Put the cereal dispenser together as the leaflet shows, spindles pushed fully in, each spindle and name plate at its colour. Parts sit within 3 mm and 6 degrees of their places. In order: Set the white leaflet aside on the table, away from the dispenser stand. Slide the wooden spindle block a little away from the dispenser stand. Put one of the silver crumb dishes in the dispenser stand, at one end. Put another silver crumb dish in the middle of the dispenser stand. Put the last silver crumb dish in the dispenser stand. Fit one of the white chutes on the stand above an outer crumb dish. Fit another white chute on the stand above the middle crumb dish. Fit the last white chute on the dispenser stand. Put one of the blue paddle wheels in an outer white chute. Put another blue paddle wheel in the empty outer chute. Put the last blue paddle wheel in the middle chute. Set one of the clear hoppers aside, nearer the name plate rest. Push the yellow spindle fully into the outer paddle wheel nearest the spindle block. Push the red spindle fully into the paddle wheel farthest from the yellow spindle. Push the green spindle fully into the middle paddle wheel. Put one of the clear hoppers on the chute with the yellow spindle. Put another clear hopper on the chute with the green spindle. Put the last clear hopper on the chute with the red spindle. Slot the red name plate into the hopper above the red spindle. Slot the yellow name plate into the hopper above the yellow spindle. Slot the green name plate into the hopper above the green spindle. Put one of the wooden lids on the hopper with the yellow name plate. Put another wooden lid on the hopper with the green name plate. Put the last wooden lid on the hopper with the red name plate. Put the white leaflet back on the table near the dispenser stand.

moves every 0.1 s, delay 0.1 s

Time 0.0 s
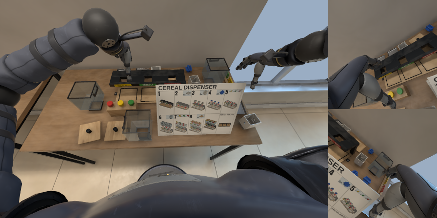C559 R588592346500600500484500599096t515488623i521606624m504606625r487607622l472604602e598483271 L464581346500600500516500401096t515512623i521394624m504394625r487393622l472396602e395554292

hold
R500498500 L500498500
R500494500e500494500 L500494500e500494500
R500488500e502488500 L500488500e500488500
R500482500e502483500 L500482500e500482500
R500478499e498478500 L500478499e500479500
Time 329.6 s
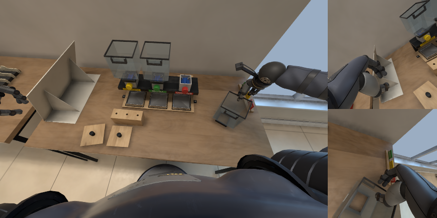C559 R598624342488598483557521579022t515528624i523565626m506566625r490540566l478539560e633547266 L384579299500597526499526403018t515470624i523437625m506436625r490460566l479461560e371553185

hold
R500501500
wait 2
Rt500506500i500495500m500495500
hold
Ri500494500m500495500
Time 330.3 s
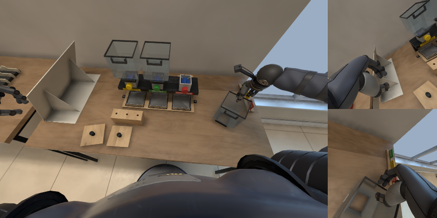C559 R598626342488598483557521579021t515529624i523565626m506565625r490540566l478539560e633547267 L384579299500597526499526403018t515470624i523437625m506436625r490460566l479461560e371553185

Rt500505500i500494500m500495500
Rt500504500i500494500m500495500
Rt500504500i500494500m500495500
Rt500505500i500494500m500495500
Rt500505500i500495500m500495500
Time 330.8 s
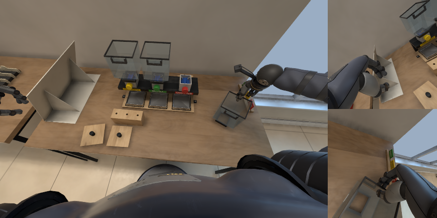C559 R598626342488598483557521579004t515537624i524555626m506556625r490540566l478539560e633547267 L384579299500597526499526403018t515470624i523437625m506436625r490460566l479461560e371553185

R500498500t500502500i500497499m500497500
R499494500t502515494i498491496m499494496r500500499l501500499
R496488502500499500500t504530485i496485492m499488492r500500497l501500497
R492480504500498501500t506541476i495482490m499484489
R485474508499496501500m499485491r500500497
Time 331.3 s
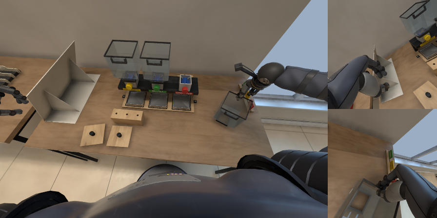C559 R597624343488598483557521579000t515538625i524551626m506552624r490540565l479539559e633547267 L384579299500597526499526403018t515470624i523437625m506436625r490460566l479461560e370553185

R477469512499495500500i494481490m498482490r500500497l501501497
R472467516500494500500t506538478i494479490
R470466517500493500500m500483491r500500497
R469465517499493500500r500501497l500500498
R468465517499493501500
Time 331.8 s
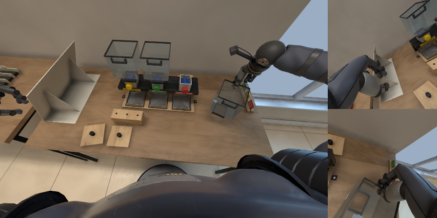C559 R585607349489598482549521585000t515540624i525552626m506553624r490540560l479540554e630542275 L384579299500597526499526403018t515470624i523437625m506436625r490460566l479461560e371553185

R468465517499493501500r500501498l500500498
R469465518499493500500
R468466517499493500500
R468465517500493501500r499501499l500501499
R468465517500493501500
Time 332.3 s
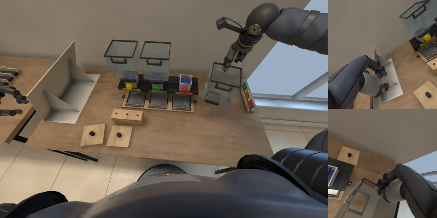C559 R567589359492598479537522590000t515540624i525551626m506553625r491541558l479540552e620533290 L384579299500597526499526403018t515470624i523437625m506436625r490460566l479461560e371553185

R468466517499493500500
R466470518499493500500r500501499l500501499
R463477521500492501500
R461485522500491501500e468488523
R461494522499491500500e466491523
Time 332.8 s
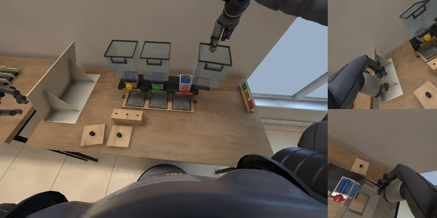C559 R546571371495597478522523595000t515540624i525551626m506553625r490542556l478541551e603523305 L384579299500597526499526403018t515470624i523437625m506436625r490460566l479461560e371553185

R464500519499492500500e468496521
R470505515500493501500e475500516
R480506511500495501500
R489508507500498500500
R494506503500499500500
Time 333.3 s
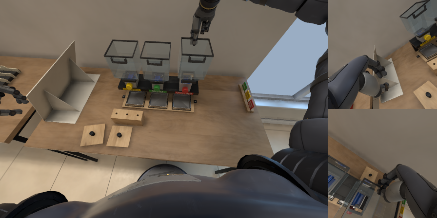C559 R531573379497597477510524597000t515540624i525551626m506553625r490542556l478541551e592522312 L384579299500597526499526403018t515470624i523437625m506436625r490460566l479461560e371553185

hold
hold
hold
hold
Rt507539478i493479489r500501500l502497503
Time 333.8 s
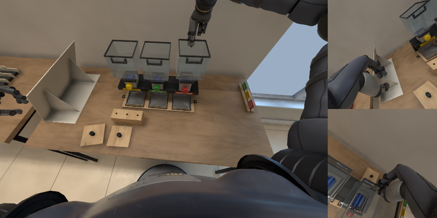C559 R529574380498597477509523597000t515540624i525551626m506553625r490542556l478541551e590523313 L384579299500597526499526403018t515470624i523437625m506436625r490460566l479461560e371553185

hold
hold
Rt506539478l501499502
hold
hold
hold
